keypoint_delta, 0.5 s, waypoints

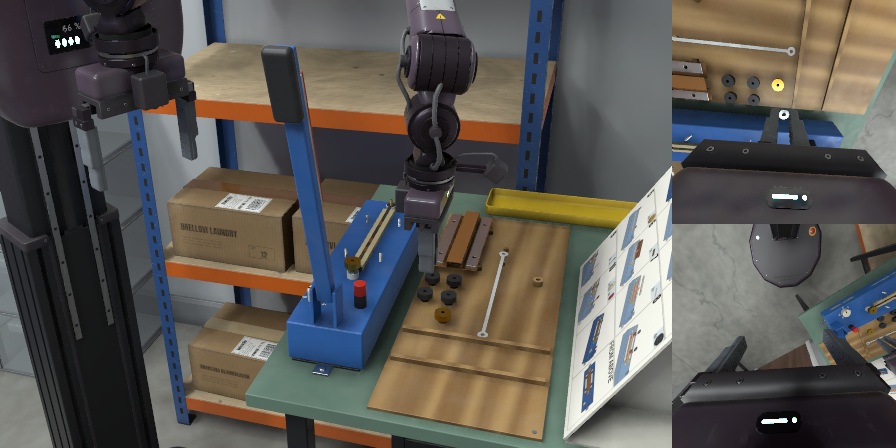R -232 352 843, 0 100 0, 72 0 69, 110. L 113 565 970, 0 100 0, -30 0 -95, 13. Base. Camera 676, -1 46 89, 100 3 0

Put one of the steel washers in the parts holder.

R500500499499501501499500501 L508569435501500504499500496 B500500500
